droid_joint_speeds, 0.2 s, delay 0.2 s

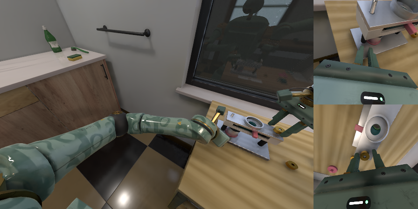R joints 134 45 -121 89 140 -95 131, 574 -290 127, 0 3 -100, 91 42 1, 38. L joints 74 8 -77 99 44 -74 -110, 562 -134 31, 59 -53 -61, -66 -75 1, 14. Torso joints 196. Base. Camera 209 31 435, 69 28 -67, 37 -93 0

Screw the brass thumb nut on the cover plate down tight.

[-0.29, 0.11, 0.43, 0.02, -0.11, -0.25, -1.87, 0.66, -0.01, 0.00, 0.00, -0.01, -0.01, 0.02, -0.01, 0.87, 0.003, 0.000, 0.000, 0.00]
